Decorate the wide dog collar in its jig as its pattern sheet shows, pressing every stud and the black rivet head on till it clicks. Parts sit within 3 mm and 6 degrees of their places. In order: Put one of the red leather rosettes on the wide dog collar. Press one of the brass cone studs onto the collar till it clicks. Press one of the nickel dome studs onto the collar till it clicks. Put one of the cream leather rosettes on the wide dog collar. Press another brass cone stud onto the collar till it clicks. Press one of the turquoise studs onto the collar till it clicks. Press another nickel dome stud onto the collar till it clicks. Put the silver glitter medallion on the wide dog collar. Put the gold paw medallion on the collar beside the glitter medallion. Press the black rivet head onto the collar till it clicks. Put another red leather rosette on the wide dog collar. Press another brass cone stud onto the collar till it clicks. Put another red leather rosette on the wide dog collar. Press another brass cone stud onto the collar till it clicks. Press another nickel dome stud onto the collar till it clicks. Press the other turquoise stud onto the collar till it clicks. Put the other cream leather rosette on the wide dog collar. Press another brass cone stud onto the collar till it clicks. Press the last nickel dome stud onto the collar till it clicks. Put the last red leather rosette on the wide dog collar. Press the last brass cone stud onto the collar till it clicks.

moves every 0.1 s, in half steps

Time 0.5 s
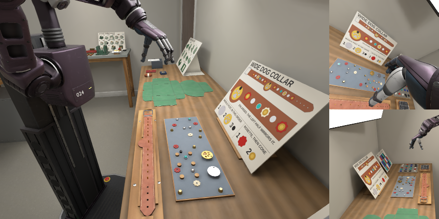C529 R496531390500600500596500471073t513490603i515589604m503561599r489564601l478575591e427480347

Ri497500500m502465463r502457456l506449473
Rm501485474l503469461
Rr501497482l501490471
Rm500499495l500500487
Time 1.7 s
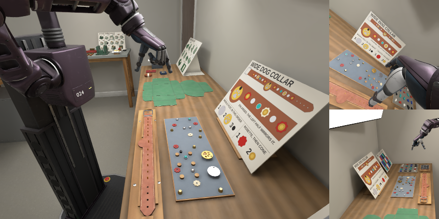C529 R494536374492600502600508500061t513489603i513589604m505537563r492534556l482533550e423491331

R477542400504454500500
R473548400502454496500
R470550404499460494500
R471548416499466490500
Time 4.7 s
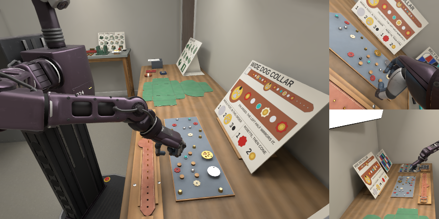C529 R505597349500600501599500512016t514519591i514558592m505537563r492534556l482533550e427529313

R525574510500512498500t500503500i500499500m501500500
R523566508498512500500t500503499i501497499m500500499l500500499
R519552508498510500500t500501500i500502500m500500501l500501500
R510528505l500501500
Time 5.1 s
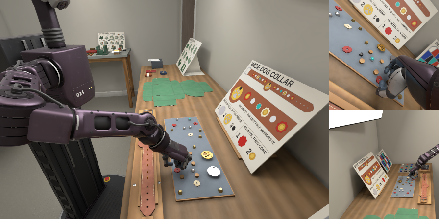C529 R510609351499600500600501505012t514522590i515557591m505536562r492534555l482533550e434537316

R504510504500502498500t500499501i499502501l500500501
hold
R498498502t500499500
hold
R498502500
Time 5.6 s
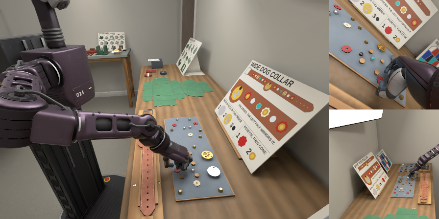C529 R510610351500600500600500504014t514521590i514558592m505536563r492534555l482533551e435539317

R498508500
R498514500
R498516500
R500512502
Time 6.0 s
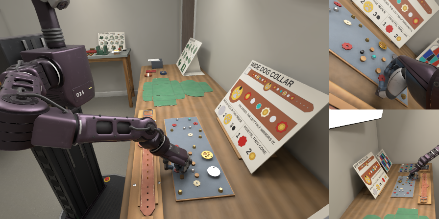C529 R510612350500600500600500504014t514521590i514558592m505536563r492534555l482533551e435540317

R500508502
R498504502t501505500i501495500
R498500502500496500500
R498500502t500504500i500495500e502492504
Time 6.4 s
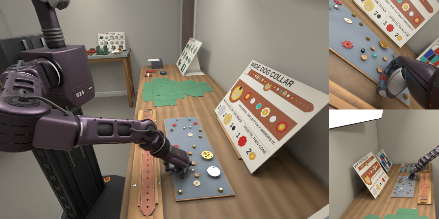C529 R510614350500600500600500505009t515524590i515555592m505536563r492534555l482533551e435541317

Ri501495500
Rt499499499i500498499m500500499l500500499
Rt500500499m500500497r500500498l500500498
Rt500503499i500497499
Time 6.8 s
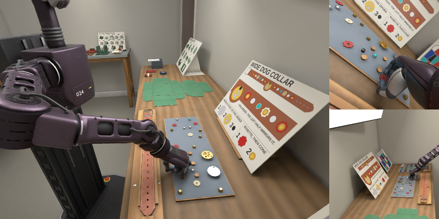C529 R510614350500600500600500506009t514523590i515553592m505537562r492534555l482533550e435540317

Rm500500497r500500497l501500498
Rm500500498l501500498
Rm500500498r500501498
Rt501502499l500501499
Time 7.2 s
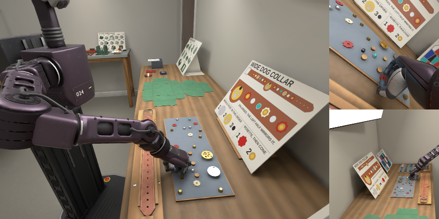C529 R510614350500600500600500506009t514524591i515553592m505537558r492534552l482533547e435540317

R498498502l500501499
R498492502
R498482502
R492470499500496500500
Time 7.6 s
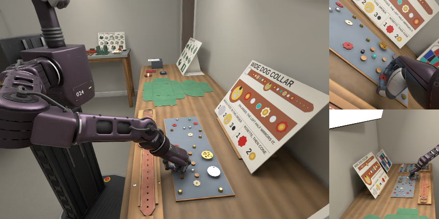C529 R510611350500600500600500506009t515524591i515553592m505537558r492535551l482534546e435539317

R479462494500490500500
R461462485500480500500
R444464481500472500500
R434478475500466500500e429492468
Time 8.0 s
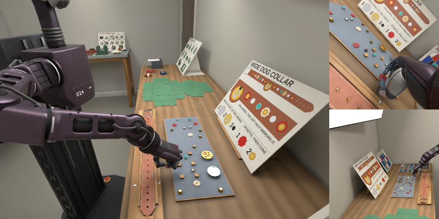C529 R501604347500600500598500521008t515524591i515553592m505537558r492535551l482534546e426534312

R430492474500466500500e423508468
R434504475500468500500t500503499i501497499e432510476
R444510481500472500500e444512483
R461516487500478500500e463520489
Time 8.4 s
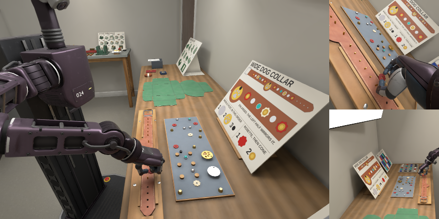C529 R489605342501600500591499542008t515524591i515553592m505536558r492535551l482534546e413536307

R475516492500486502500e475520492
R488512495
hold
hold
hold
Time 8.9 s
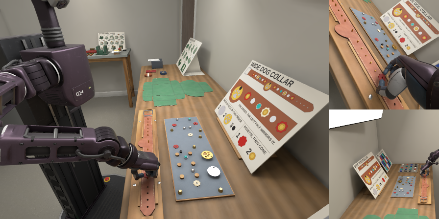C529 R486607341500600500589500545008t515524591i515553592m505536558r492535551l482534546e409538306

R502500502498494500500
R502500500498490500500
R502502500500492500500
R502502500
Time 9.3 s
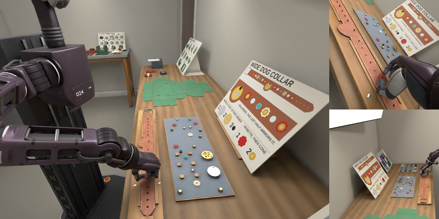C529 R487608340500600500587500550008t515524591i515553592m505536558r492535551l482534546e410538306

R500504502
R498504502
R498506502
R500506502
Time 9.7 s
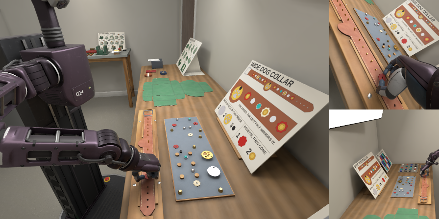C529 R487609340500600500587500550008t515524591i515553592m505536558r492535551l482534546e410539306

R500506502
R500506502
R498506502
R498506502
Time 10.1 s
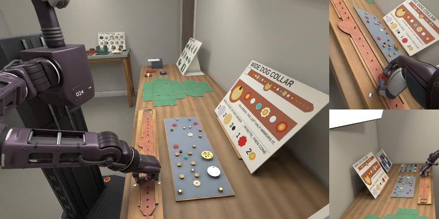C529 R487610340500600500587500550008t515524591i515553592m505536558r492535551l482534546e411539307

hold
R500502504
hold
hold
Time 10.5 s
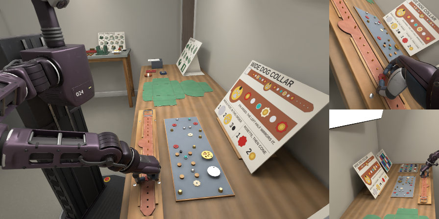C529 R487611340500600500587500550008t515524591i515553592m505536558r492535551l482534546e411540307

hold
R500498502t500501499i500498499
Rt500501500i500499500
R500496502t500498500i500502500
R498492502t500496501i500504500
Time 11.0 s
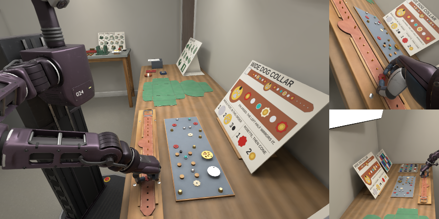C529 R487610340500600500587500550009t515524591i515553592m505536558r492535551l482534546e411540307

R498484502t500497500i500505500
R500476502t499502500i499499500m500500505r500499504l500499504
R508472499500502500500t500505498i500495498m500500503r500499503l500499503
R520476494500506500500t500504500i500497500m500500504r500500504l500499503
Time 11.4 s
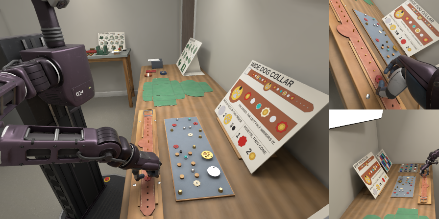C529 R487606340500600500587500549009t515523591i515554592m505536561r492534554l482533549e410538306

R539484485500512500500t500502499i500498499m500500501r500500501
R554494477500518500500t500501500i500501500r500500501e537490511
R564500475498522500500i501498499r500500499l500500499
R570500474498524498500i500500501r500500501l501500500
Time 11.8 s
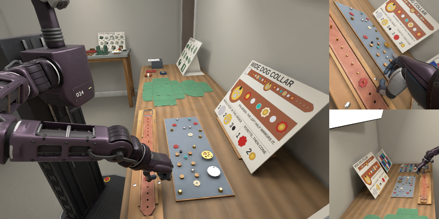C529 R498605335499600500592500539006t515526590i515553591m505536562r492534555l482533550e417537309

R562508475500520498500
R552518478500518500500r500500501
R537522485498514500500
R523524492498508498500
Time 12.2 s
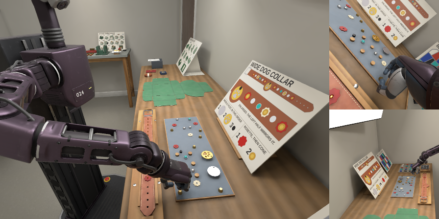C529 R509608330499600500596501527006t515526590i515553592m505536562r492534556l483533550e426539312

R510516497
hold
hold
R498498502
hold
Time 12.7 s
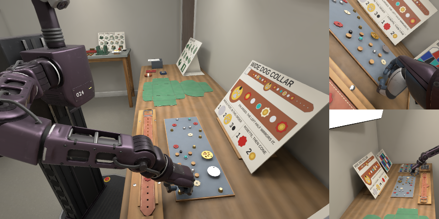C529 R510610330500600500597500525006t515526590i515553592m505536562r492534556l483533550e428540313

R500502502
R502508502
R502512504
R502514504500502500500
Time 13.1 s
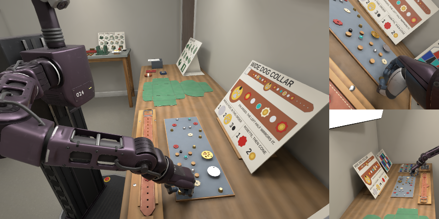C529 R511612330500600500597500525006t515526590i515553592m505536562r492534556l483533550e428541313

R500510502
R498506502
R498504502500498500500t500504500i501494499
R498502502500496500500
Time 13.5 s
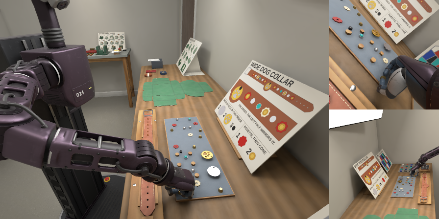C529 R511613330500600500597500526003t515527590i515550592m505536562r492534556l483533550e429542313

R498500502500496500500
Rt500499500i500499500
Rt500501499i500497499m500500499r500500498l500500499
Rm500500498l500500498
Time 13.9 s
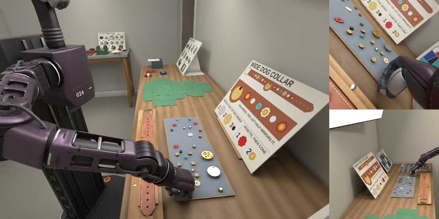C529 R511613330500600500596500527003t515527590i515549592m505536561r492534555l483533550e429542313

Rt500503499m500500497r500500497
Rl500500498
R500494502m500500498r500500498
R500486502r500501498l500501499
R494474504
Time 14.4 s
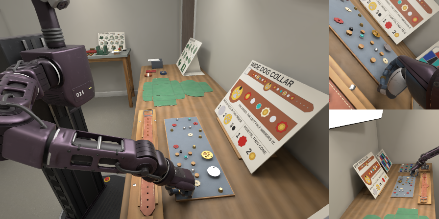C529 R511612330500600500596500527003t514527591i515549592m505536558r492534552l482533547e429542313

R485466509
R469462515e473466488
R450464524
R436474529500502500500
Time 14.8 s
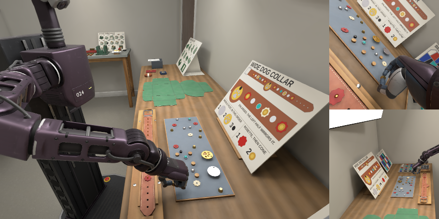C529 R505605332500600500596500527003t514527591i515549592m505536558r492535551l482534547e423536311

R427488534
R428500532
R438508529500502502500
R452514524
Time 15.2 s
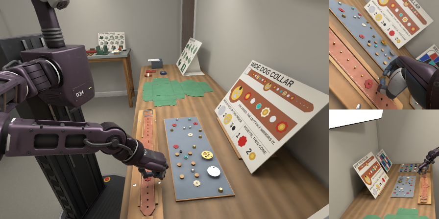C529 R491605338500600500597500525003t514527591i515549592m505536558r492535551l482534547e412536307

R467516519
R481514512
hold
hold
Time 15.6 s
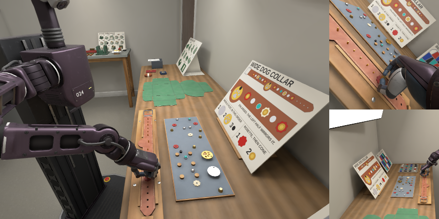C529 R487607341500600500597500525003t514527591i515549592m505536558r492535551l482534547e409538306

hold
hold
R500502502
R500504502
R500506502
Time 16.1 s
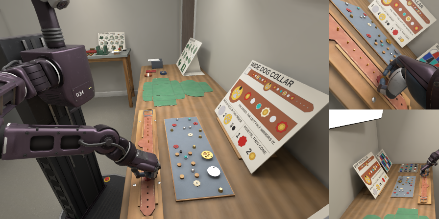C529 R487608341500600500597500525003t514527591i515549592m505536558r492535551l482534547e410538306

R500504502
R500504502
R500504502
R500504502
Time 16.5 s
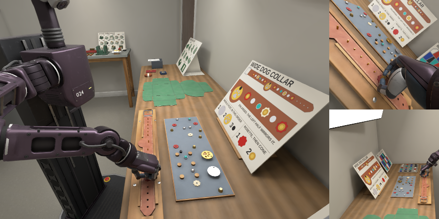C529 R487609341500600500597500525003t514527591i515549592m505536558r492535551l482534547e410538306

R500506502
hold
hold
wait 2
R500504502t501505498i501495498l500500499
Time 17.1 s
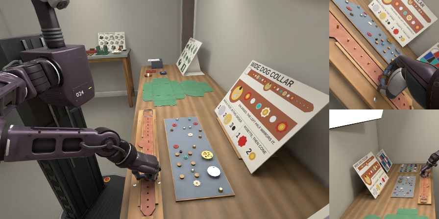C529 R487610341500600500597500525003t514527590i515549592m505536558r492535551l482534547e410539306

R500508502t501511495i502490494m500501499
R498512502t502517491i503485490m500501498r500500499
R498516502t503520489i504482488m500500497r500500498l500501498
R500518502m500500498
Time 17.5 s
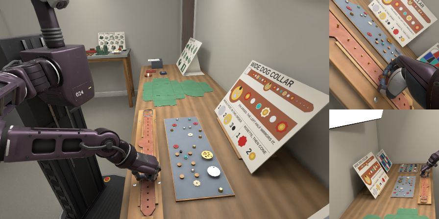C529 R487610341501600500597499525003t514527590i516549592m505537556r492535550l482534545e410539306

R500520502m500500498r500500498
R500520502m500501498l500501498
hold
Rr499501499
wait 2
R500508500t501510496i502490495
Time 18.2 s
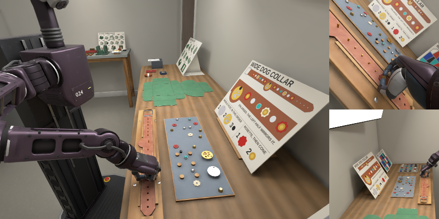C529 R487610341501600500597499525004t514527590i515549591m505538553r491535548l482535543e411539307

R500500500t500501500i500499500r501499500
R500496502t500498500i500502500
R498490502t499496501i499504500e498488500
R498480502
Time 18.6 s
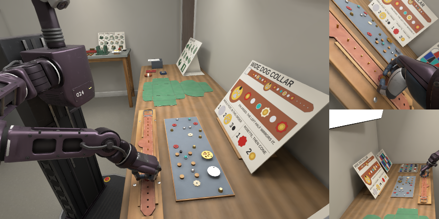C529 R487609340500600500597500525006t514525590i516550591m505538553r492534548l482535543e410538306

R502474504t500501500i499503500m500499503r500500502l500499503
R513476507t500502499m500499506r499499505l500499502
R529482510m500499506l500498505
R557492515m500500505l500499503
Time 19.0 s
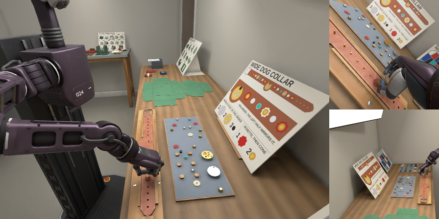C529 R490605341500600500597500525007t514526590i515553592m505537559r492533552l482534546e412536307

R582498523t501500500m500500503r500500502l500500502
R599500528l501500501
R605500529m500500501r500500502l501500501e594494546
R597508526m500500501l500500501
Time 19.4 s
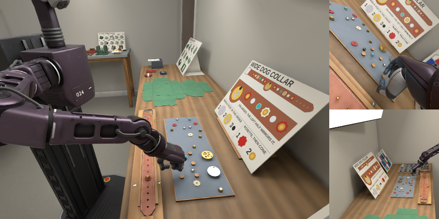C529 R508605346499600500597501525007t515526590i515553592m505536561r492533554l482533548e430535314

R582514523l500500501
R558522517r500500501l500500501
R535524511
R514516505
